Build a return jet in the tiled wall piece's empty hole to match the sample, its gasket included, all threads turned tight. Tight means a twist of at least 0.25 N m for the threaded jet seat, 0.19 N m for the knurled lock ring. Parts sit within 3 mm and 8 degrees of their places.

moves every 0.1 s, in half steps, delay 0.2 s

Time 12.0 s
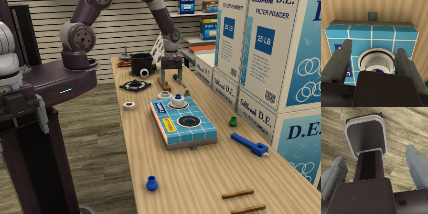C526 R416582377501600500429500430094e381469399 L510612538500600499600500507068e476498514

L474552588502474499500
L477556580502476499500
L481552562503476501500
L487540543503478501500
L493524522502486499500
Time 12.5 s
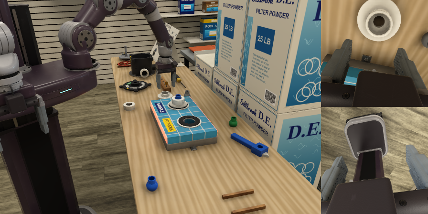C526 R416582377501600500429500430094e381469399 L505625562500600499595500530068e474512530

hold
hold
hold
hold
hold
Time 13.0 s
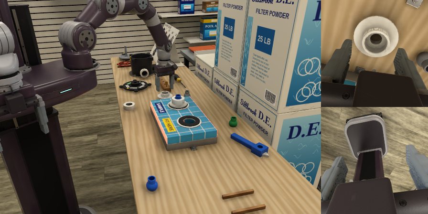C526 R416582377500600500429500430094e381469399 L503630566500600499593500538068e474518534

hold
L498498496
hold
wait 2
L499512503
L498524505
